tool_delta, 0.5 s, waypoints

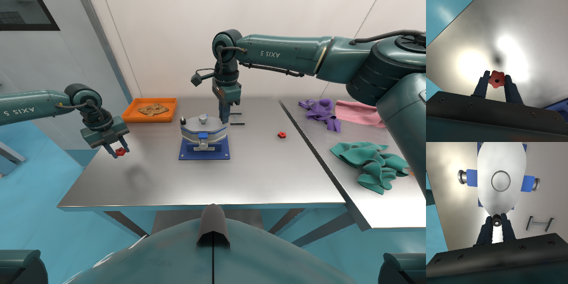R 37 286 412, 0 100 0, -33 0 94, 18. L -335 386 340, 0 100 0, 73 0 69, 31. Base. Head 0 45. Camera 436, 0 70 71, 100 0 0

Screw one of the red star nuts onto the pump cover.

R500499506500500500482 L500500500500500500469 B500500500
